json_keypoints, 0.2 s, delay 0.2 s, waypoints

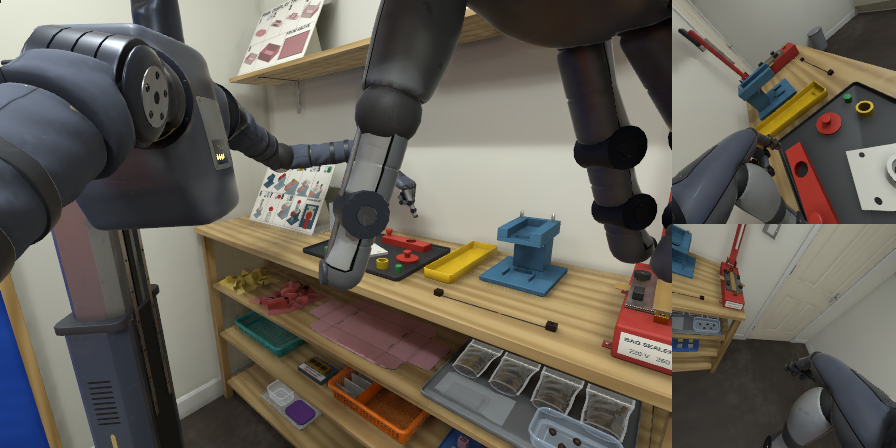R 350 -499 306, 0 0 -100, 100 0 0, 96, tips 15 -12 123, 21 106 124, 4 106 125, -13 107 122, -28 104 102. L 539 401 113, 0 -1 -100, -64 77 -1, 70, tips 15 11 123, 15 -104 124, 6 -44 75, -10 -40 66, -21 -39 60. Base. Camera 283 -616 348, 5 97 -25, 100 -7 -4
{"right": {"points": [350.4, -499.4, 425.5, 292.4, -499.4, 305.5, 408.4, -499.4, 305.5], "thumb": [14.9, -12.0, 123.1], "index": [21.1, 105.6, 124.2], "middle": [3.9, 106.3, 125.3], "ring": [-12.6, 106.7, 121.6], "little": [-28.1, 104.4, 102.2]}, "left": {"points": [539.3, 401.7, 233.1, 510.3, 435.2, 112.9, 568.2, 366.3, 113.4], "thumb": [15.3, 11.0, 123.4], "index": [15.4, -104.5, 124.1], "middle": [6.0, -43.5, 74.7], "ring": [-9.5, -40.5, 66.2], "little": [-21.4, -39.3, 59.9]}, "base": [0.0, 0.0, 0.000]}

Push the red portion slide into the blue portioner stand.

{"right": {"points": [351.2, -500.3, 424.4, 293.1, -500.2, 304.4, 409.1, -500.2, 304.4]}, "left": {"points": [536.4, 421.4, 199.1, 508.9, 457.1, 78.9, 564.3, 384.9, 79.3], "thumb": [15.0, 12.0, 123.1], "index": [16.1, -105.7, 124.2], "middle": [6.0, -43.5, 74.6], "little": [-20.6, -38.7, 60.0]}, "base": [0.2, 0.0, -0.001]}
